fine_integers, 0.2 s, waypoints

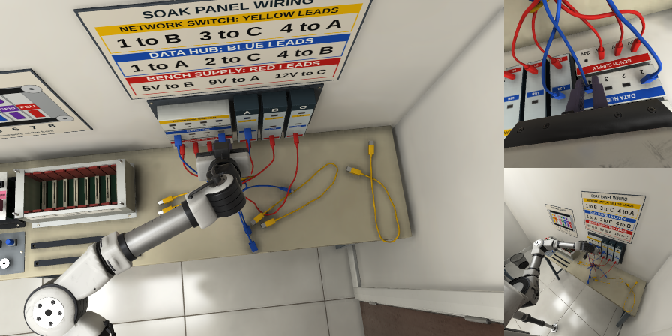R 809 -179 193, 67 -9 -74, 14 99 0, 15. Base. Camera 491 -165 1189, 24 -6 -97, -25 -97 0
80877,-17861,19264,1651,23924,-665,1467,0,0,0

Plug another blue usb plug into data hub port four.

82283,-18016,19064,1640,23832,-680,0,34,-9,-2
